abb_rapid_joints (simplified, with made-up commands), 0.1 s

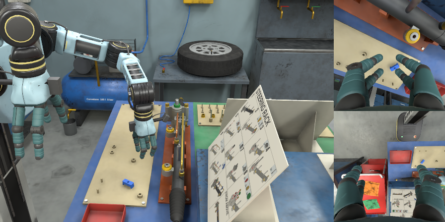R joints 30 120 -4 123 -52 97 116, 308 -362 411, 0 0 -100, 0 100 0, 112, tips 19 -66 131, 19 66 131, -19 66 131, -19 -66 131. L joints 73 15 -89 85 -106 85 6, 462 4 114, 1 0 -100, 44 -90 0, 26, tips 19 21 131, 19 -21 131, -19 -21 131, -19 21 131. Torso joints 865. Base. Camera 594 -893 757, -5 88 -47, 100 6 0
T_ROB_R: MoveAbsJ [29.7,120.3,-4.5,123.2,-52.3,97.1,116.3], v10, fine, tool0;
T_ROB_R: g_MoveTo 111.7;
T_ROB_R: Set_thumb [18.6,-65.8,131.2];
T_ROB_R: Set_index [18.6,65.7,131.2];
T_ROB_R: Set_middle [-18.6,65.7,131.2];
T_ROB_R: Set_ring [-18.6,-65.7,131.2];
T_ROB_L: MoveAbsJ [73.1,15.3,-88.6,85.1,-106.3,85.3,6.5], v10, fine, tool0;
T_ROB_L: g_MoveTo 26.1;
T_ROB_L: Set_thumb [18.6,21.1,131.0];
T_ROB_L: Set_index [18.6,-21.3,130.9];
T_ROB_L: Set_middle [-18.6,-21.2,131.3];
T_ROB_L: Set_ring [-18.6,21.2,131.2];
Set_torso [864.7];
Set_base [0.0,0.0,0.0];

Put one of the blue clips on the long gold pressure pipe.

T_ROB_L: MoveAbsJ [71.1,12.6,-93.5,89.0,-108.7,82.0,-8.9], v300, fine, tool0;
T_ROB_L: g_MoveTo 25.8;
T_ROB_L: Set_thumb [18.6,20.7,130.9];
T_ROB_L: Set_index [18.6,-21.5,130.8];
T_ROB_L: Set_middle [-18.6,-21.3,131.2];
T_ROB_L: Set_ring [-18.6,21.4,131.1];
